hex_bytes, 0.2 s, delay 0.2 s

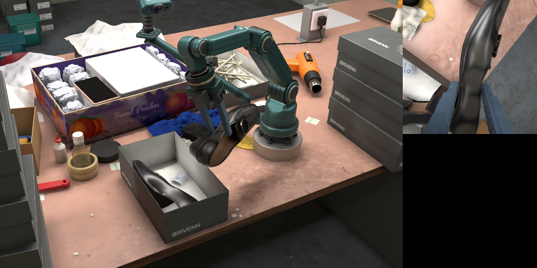R 51 654 1010, 31 95 -1, 86 -29 -42, 34. Camera 850, 0 55 84, 100 -1 0

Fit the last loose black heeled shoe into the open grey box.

7577487BC7DA758B52FDC
